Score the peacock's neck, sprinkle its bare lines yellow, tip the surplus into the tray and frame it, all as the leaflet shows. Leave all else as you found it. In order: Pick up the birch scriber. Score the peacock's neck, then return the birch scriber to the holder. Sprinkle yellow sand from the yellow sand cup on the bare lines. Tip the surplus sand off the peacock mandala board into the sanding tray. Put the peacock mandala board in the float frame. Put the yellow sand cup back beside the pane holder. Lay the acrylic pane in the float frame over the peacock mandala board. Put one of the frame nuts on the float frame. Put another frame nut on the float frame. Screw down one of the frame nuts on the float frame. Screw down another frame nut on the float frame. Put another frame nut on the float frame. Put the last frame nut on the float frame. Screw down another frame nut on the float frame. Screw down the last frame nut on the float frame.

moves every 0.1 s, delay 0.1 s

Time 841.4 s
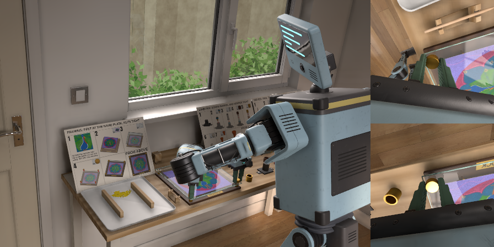C522 R585753683500600500408500461024e660698698 L527752644501600500516500599024e514675571

R501500501500557500500 L499500500501556500500
R501500501500556500500 L499500500501556500500
R501500501500557500500e503515482 L499500500500556500500e496491503
R501500501500556500500 L499500500500556500500
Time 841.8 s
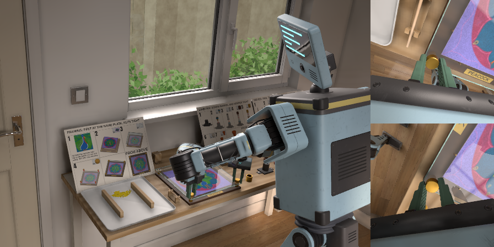C522 R585753683500600500409500542024e661704691 L527752644500600500584500555024e513672572

R501501501500552500500 L499500500500552500500
R501501501500533500500 L499500500500533500500
R501501501500513500500 L499500500500512500500
hold
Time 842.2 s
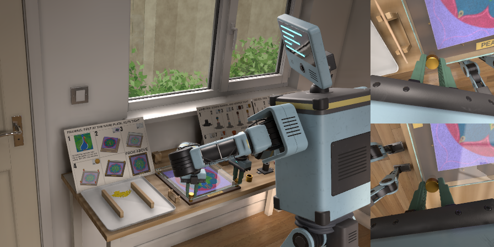C522 R585753683500600500441500581024e661708685 L527752644500600500600500508024e512671573

hold
R501500501501476500510e502493514 L499500500500477500510
R501500501501453500500 L499500500500453500500
R500500500500444500500 L499500500500444500500
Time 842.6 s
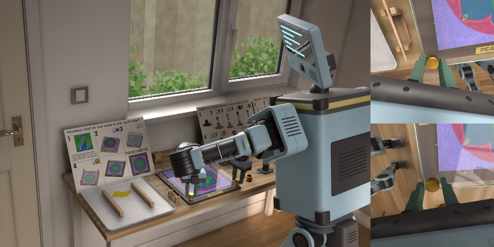C522 R585753683500600501418500557034e661705690 L527752644500600500592500540034e513672572

R499500499499443500500 L500500501500444500500
R499500499499443500500e498484520 L500500500500444500500
R500500500500444500500 L500500500500444500500
R500500500500444500500 L500500500500444501500
